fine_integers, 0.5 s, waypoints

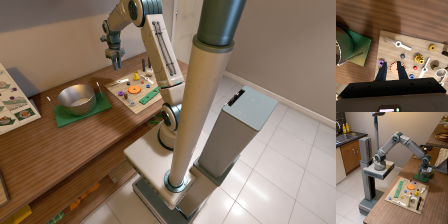R 615 -75 160, -2 7 -100, 27 -96 -7, 27. Base. Camera -166 336 678, 43 -52 -74, -72 -69 6
61526,-7468,16031,-30439,-4256,88,2708,0,0,0

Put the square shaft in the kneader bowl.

59014,-26941,17488,-31136,-1375,-20,2708,18,-1,3
